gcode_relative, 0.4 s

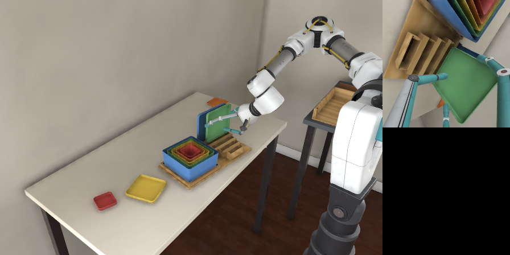R 563 -72 113, 69 -2 -72, 72 -1 69, 107, tips 0 -2 198, 78 45 199, -77 44 199. Base. Camera -164 867 844, 60 -60 -53, -71 -71 1

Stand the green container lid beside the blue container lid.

G91 G1 X-1.7 Y0.2 Z-25.2 A0.0 B0.0 C0.0 S92.3
